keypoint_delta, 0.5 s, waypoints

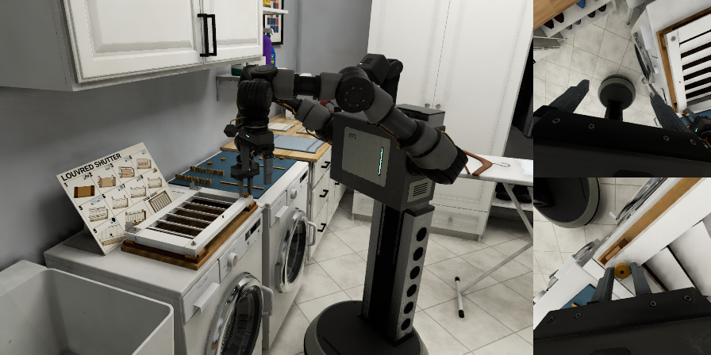R -85 608 1379, 0 100 0, -78 0 -62, 31. L -28 357 942, 0 100 0, -52 0 85, 110. Base. Camera 692, 0 37 93, 100 0 0

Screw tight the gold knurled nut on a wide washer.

R500500500492500480507500520 L500500500 B500500500
